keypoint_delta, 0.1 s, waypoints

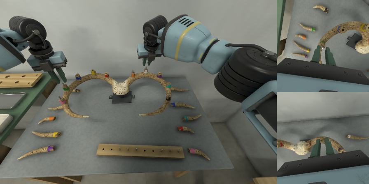R 44 321 532, -9 92 39, 98 1 20, 17. L -352 324 392, 0 100 0, 96 0 30, 17. Base. Head 0 46. Camera 537, 0 72 70, 100 0 0

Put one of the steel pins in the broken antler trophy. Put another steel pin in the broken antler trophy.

R509474440501499503501499503 L539475466501501498501501499 B501500500 E498498
